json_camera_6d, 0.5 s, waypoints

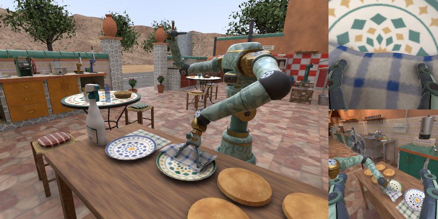R 64 -412 911, 16 35 -93, -99 3 -16, 83, tips 0 -50 96, 0 49 97. L 82 186 622, -38 91 -18, -75 -19 63, 83, tips 0 47 97, 0 -48 97. Camera 1167, 0 -96 -28
{"right": {"position": [0.064, -0.412, 0.911], "rotation": [0.032, -0.938, -0.345, -0.987, 0.025, -0.158], "gripper": 0.083, "thumb": [0.000, -0.050, 0.096], "index": [0.000, 0.049, 0.097]}, "left": {"position": [0.082, 0.186, 0.622], "rotation": [-0.536, -0.376, -0.756, -0.753, -0.193, 0.629], "gripper": 0.083, "thumb": [0.000, 0.047, 0.097], "index": [0.000, -0.048, 0.097]}}

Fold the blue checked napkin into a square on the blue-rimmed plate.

{"right": {"position": [0.064, -0.412, 0.911], "rotation": [0.031, -0.938, -0.346, -0.987, 0.025, -0.158], "gripper": 0.083, "thumb": [0.000, -0.049, 0.096], "index": [0.000, 0.049, 0.097]}, "left": {"position": [0.077, 0.194, 0.607], "rotation": [-0.536, -0.376, -0.756, -0.753, -0.193, 0.629], "gripper": 0.083, "thumb": [0.000, 0.053, 0.095], "index": [0.000, -0.051, 0.097]}}
